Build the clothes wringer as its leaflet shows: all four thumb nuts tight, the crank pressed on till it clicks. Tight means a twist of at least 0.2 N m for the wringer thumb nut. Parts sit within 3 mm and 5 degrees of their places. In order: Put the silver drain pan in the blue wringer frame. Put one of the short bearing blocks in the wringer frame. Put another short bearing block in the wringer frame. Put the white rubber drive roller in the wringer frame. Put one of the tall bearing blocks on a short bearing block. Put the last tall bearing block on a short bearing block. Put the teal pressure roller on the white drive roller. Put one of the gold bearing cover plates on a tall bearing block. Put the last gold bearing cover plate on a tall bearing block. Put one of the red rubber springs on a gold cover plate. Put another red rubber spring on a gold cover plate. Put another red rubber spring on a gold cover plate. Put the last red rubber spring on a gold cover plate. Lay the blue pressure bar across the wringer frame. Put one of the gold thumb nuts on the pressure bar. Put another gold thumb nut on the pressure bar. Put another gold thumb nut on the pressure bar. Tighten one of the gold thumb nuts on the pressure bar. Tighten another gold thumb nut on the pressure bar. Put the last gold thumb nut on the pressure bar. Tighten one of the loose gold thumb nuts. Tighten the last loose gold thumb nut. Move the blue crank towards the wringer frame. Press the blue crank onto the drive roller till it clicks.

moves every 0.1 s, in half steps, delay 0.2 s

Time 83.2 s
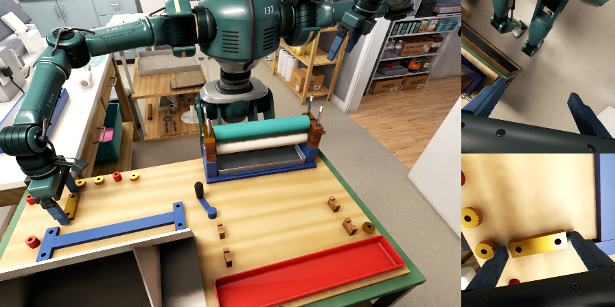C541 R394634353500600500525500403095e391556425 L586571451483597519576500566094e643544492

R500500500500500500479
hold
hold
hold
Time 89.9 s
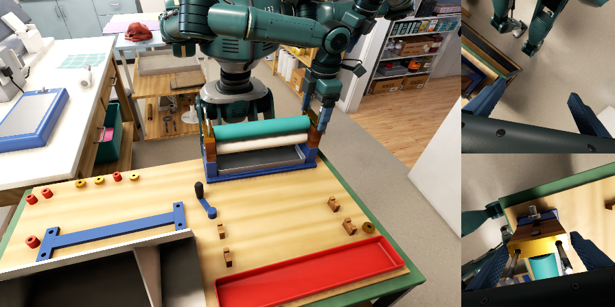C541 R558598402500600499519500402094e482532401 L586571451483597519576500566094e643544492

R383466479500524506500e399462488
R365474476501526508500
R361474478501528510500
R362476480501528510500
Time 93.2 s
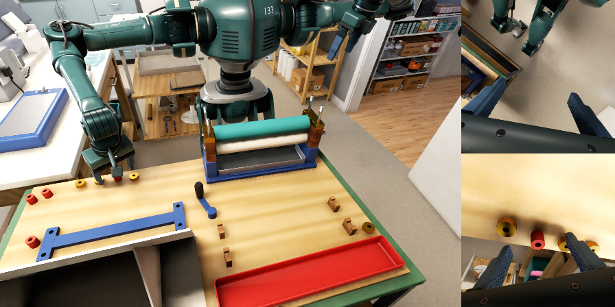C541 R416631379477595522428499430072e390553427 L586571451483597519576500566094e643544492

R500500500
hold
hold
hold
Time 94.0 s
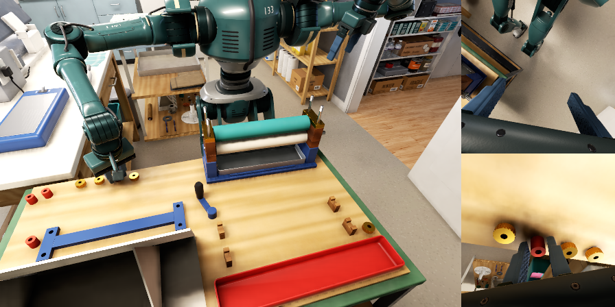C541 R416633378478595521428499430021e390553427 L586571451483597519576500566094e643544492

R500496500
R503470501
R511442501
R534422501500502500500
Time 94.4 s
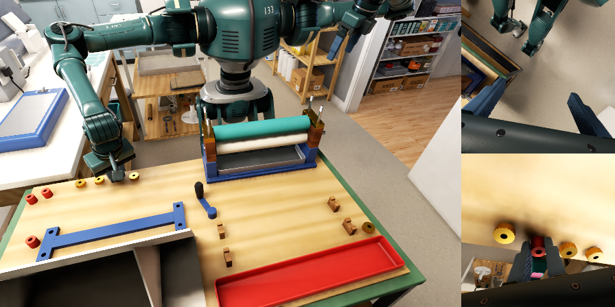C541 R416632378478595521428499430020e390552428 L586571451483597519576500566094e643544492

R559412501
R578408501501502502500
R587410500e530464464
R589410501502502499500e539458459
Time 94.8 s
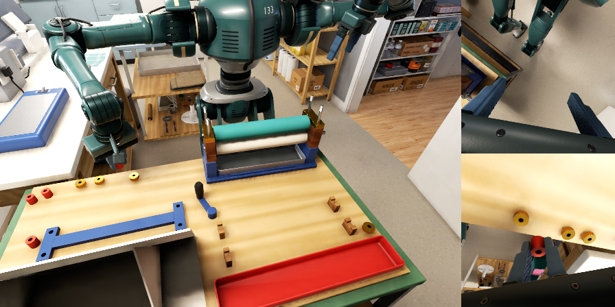C541 R425615379478595521428499431020e392548426 L586571451483597519576500566094e643544492

R589410501e543456460
R589412501500502500500
R592414502500502500500
R598424502502502499500e567444460
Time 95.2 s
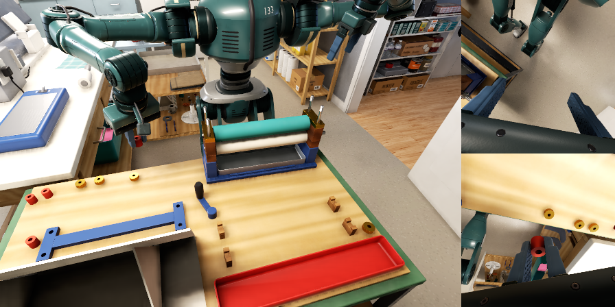C541 R444595379478595521427499432020e401539417 L586571451484597519576500566094e643544492

R604438502502504499500e576438463
R614456501e584452461
R614474501499502498500e586468462
R602488501499502498500
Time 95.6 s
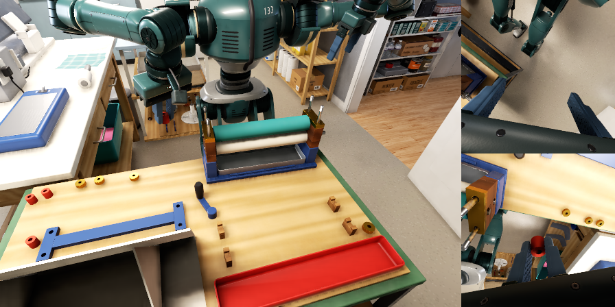C541 R465580380479595522425499434020e416528409 L586571451484597519576500566094e643544492

R577496501
R542500500
hold
hold
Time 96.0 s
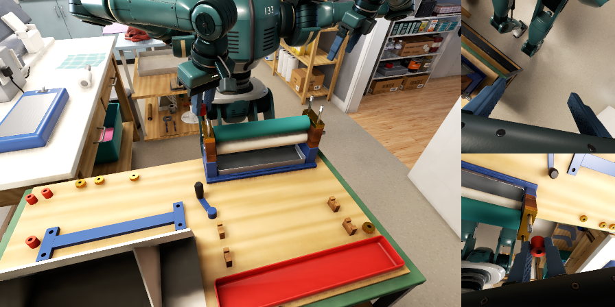C541 R485578380479595522425499434020e429525403 L586571451483597519576500566094e643544492

hold
R498506501
R498512501
R500514500
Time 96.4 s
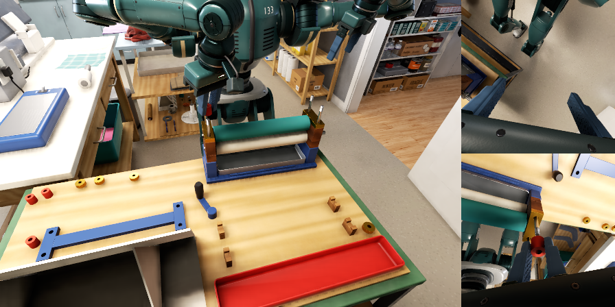C541 R486578380480595522425499434020e429525403 L586571451483597519576500566094e643544492

R500514500
R500516500
R499514498
R499508498
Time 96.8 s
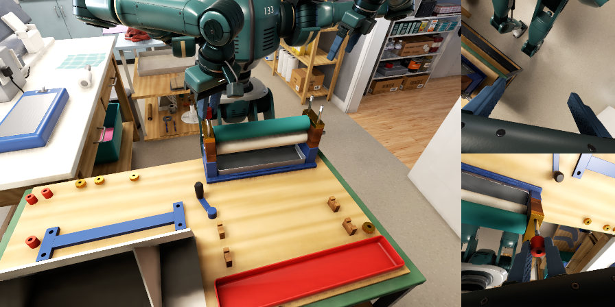C541 R486581380480595522425499434020e429526403 L586571451483597519576500566094e643544492

hold
hold
R501530502
R500560500
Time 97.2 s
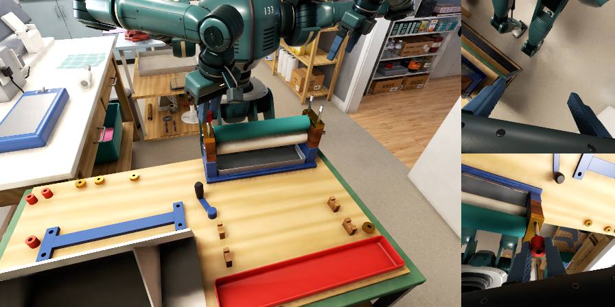C541 R486582380480595522425499434020e429527403 L586571451483597519576500566094e643544492

R500562500
R500542500
R500520500
R500506500
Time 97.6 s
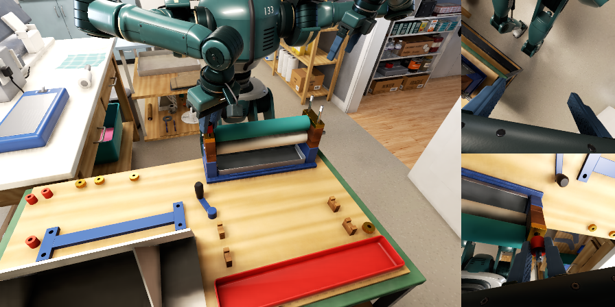C541 R486593380480595523425500434020e429532401 L586571451483597519576500566094e643544492

hold
hold
R500502500500502500515
R500502500500502500512
R500502500500500500500
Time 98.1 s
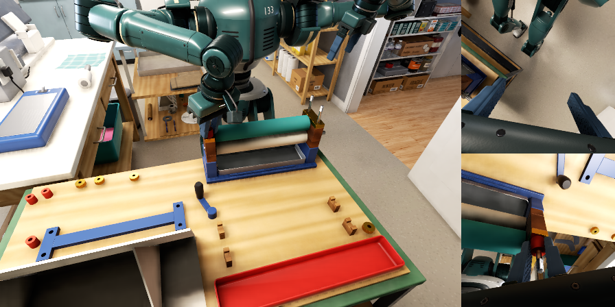C541 R486594380480595522425499434020e429532401 L586571451483597519576500566094e643544492

hold
R509488490
R524466473
R513458451501494502500
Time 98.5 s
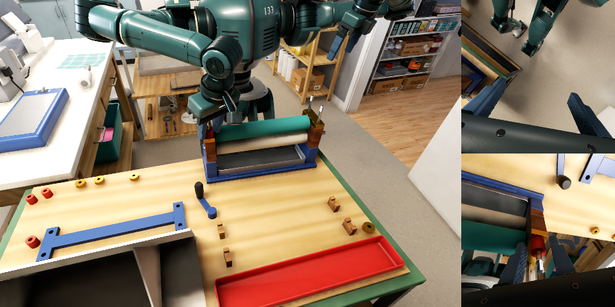C541 R486594380480595522424499434035e429532401 L586571451483597519576500566094e643544492

R475470433503482503500
R431496428504472505500e497504499
R396524438504466507500e470510506
R379542450504466507500
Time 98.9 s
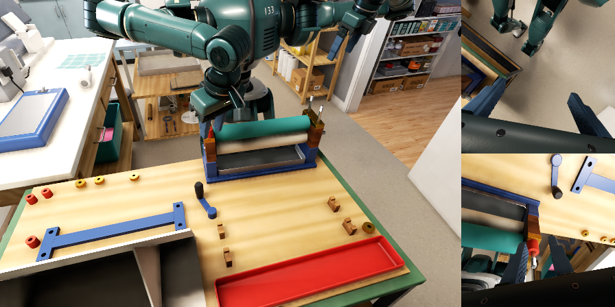C541 R484587369477595522430500428032e434531399 L586571451483597519576500566094e643544492

R376546454504466507500
R376546454504464507500
R378546453503464509500
R378546451503464509500
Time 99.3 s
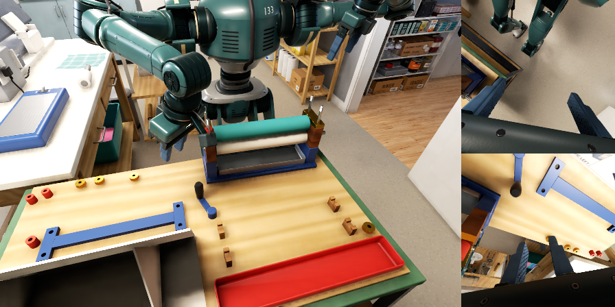C541 R459596357467592519450500413032e424536402 L586571451483597519576500566094e643544492

R379544450503464508500e467518514
R380544452501464508500e468516513
R378544451499464509500
R379544450499464509500
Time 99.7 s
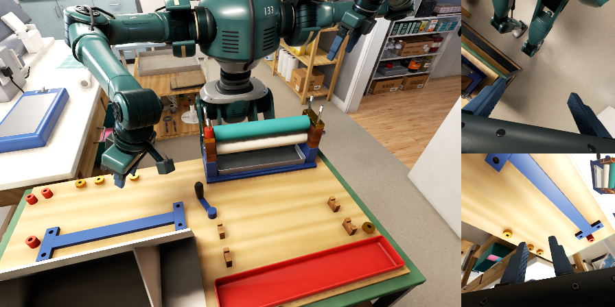C541 R433605347457590511475500403032e416541404 L586571451483597519576500566094e643544492

R379546450501464508500
R381544448499464509500e479542507
R381544448497464510500e483542506
R391540453496468508500
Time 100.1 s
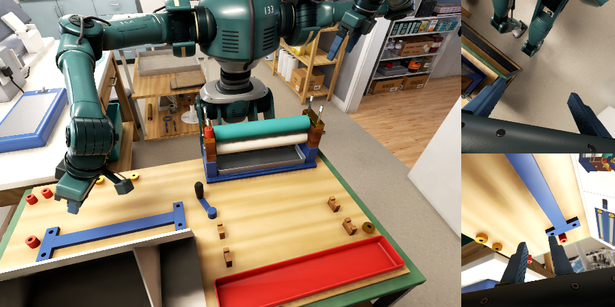C541 R407615336450587500501500400032e411548406 L586571451483597519576500566094e643544492

R410532461498472507500
R444522473498482505500
R478508486
R498500494497498499500
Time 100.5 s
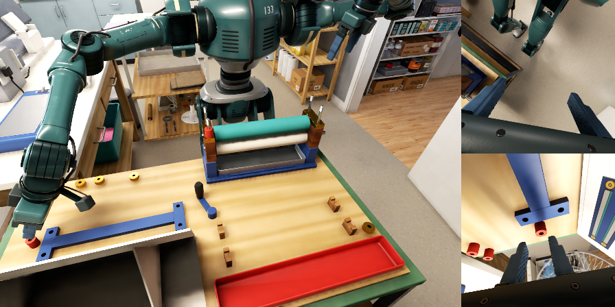C541 R386623328447584489522501402032e411554406 L586571451483597519576500566094e643544492

hold
hold
R502524499
R502544499
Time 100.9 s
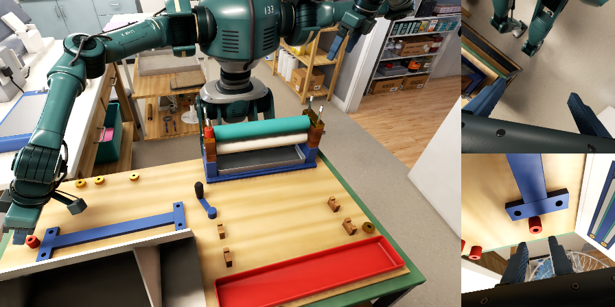C541 R384623327447584487524500403032e411554406 L586571451483597519576500566094e643544492

R502546499
R502532499500498500500
R500518500
R500506500
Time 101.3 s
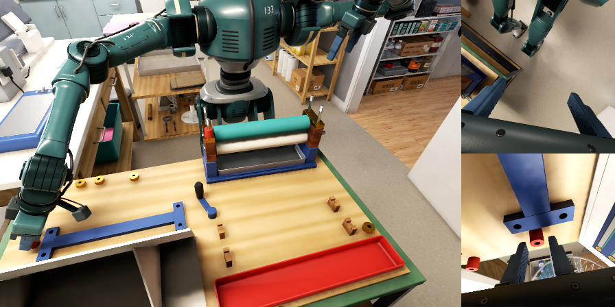C541 R385631327447584487524500403032e413559405 L586571451483597519576500566094e643544492

hold
hold
R500500500500500500479
R500500500
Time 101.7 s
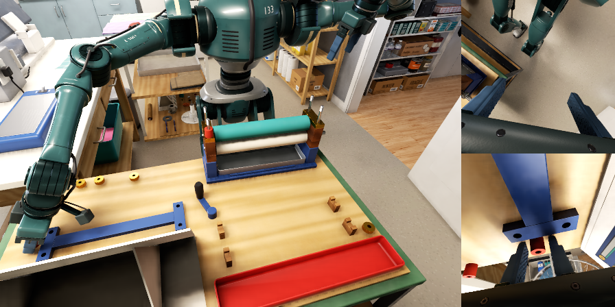C541 R385633327447584486525500403032e413559405 L586571451483597519576500566094e643544492

hold
hold
R500494500
R500464500
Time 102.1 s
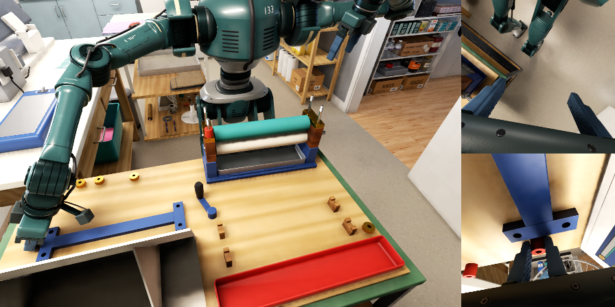C541 R385633327447584486525500403020e413559405 L586571451483597519576500566094e643544492

R506434504
R531420521500494500500
R555422538500488500500
R578432554500484500500
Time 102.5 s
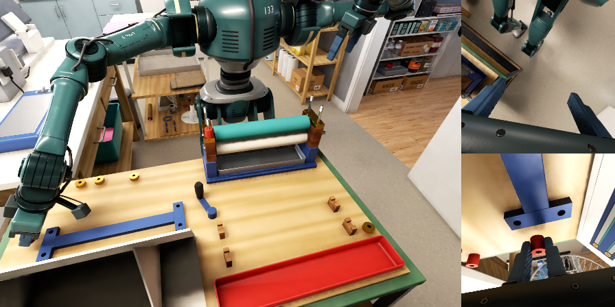C541 R386623327447584486525499403020e408552408 L586571451483597519576500566094e643544492

R597446566502480499500
R608456573503478501500e467474539
R613456576503478501500e478476529
R611456576502478499500e488480519
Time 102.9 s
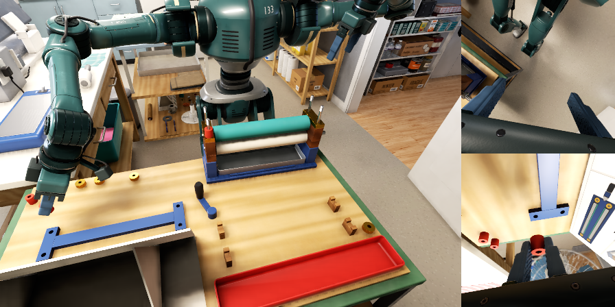C541 R403609339449583478538499408020e398545419 L586571451483597519576500566094e643544492

R611456576502476499500e497480510
R610458574502476499500
R612456574502476499500
R612456574502478499500
